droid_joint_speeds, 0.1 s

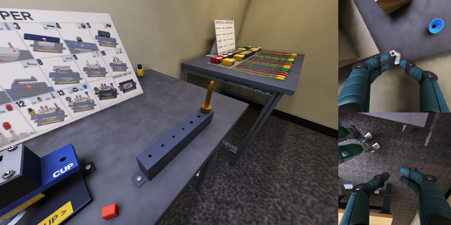R joints 77 95 -47 123 111 -99 82, 329 -329 274, 0 -1 -100, 85 -53 0, 22, tips 0 -20 145, 12 19 146, -12 20 147. L joints 90 84 -122 59 -41 62 85, 439 598 75, 5 -15 -99, -34 93 -16, 21, tips 0 20 146, 12 -19 147, -12 -19 146. Torso joints 486. Base. Head 0 38. Camera 194 0 236, 79 0 -61, 0 -100 0

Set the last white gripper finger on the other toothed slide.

[0.01, 0.00, 0.00, 0.01, 0.00, 0.00, 0.02, 0.82, 0.000, 0.000, 0.000, 0.000, 0.000, 0.000, 0.000, 0.000, 0.000, -0.20, -0.10, 0.05, -0.09, 0.10, -0.11, -0.08, 0.83, 0.000, 0.000, 0.000, 0.000, 0.000, 0.000, 0.000, 0.000, 0.000, 0.000, 0.000, 0.000, 0.00, 0.00, 0.00]
